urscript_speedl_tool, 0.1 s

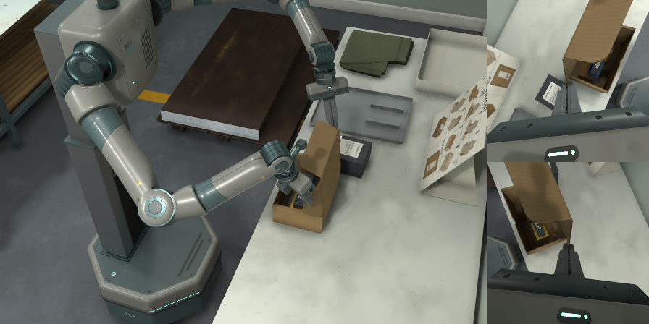R 143 1293 1124, 38 90 20, 63 -9 -77, 2. L 254 1293 1436, 17 90 -40, -97 9 -21, 2. Base. Camera 2290, -3 71 71, 100 4 0

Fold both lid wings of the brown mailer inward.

speedl(in_tool([0.001, -0.080, 0.004, -0.54, 0.08, 1.15]), a=5) # right
rq_move(249) # right
speedl(in_tool([-0.008, 0.077, 0.006, 0.56, 0.10, -1.12]), a=5) # left
rq_move(255) # left
set_base([0.000, 0.000, 0.00])
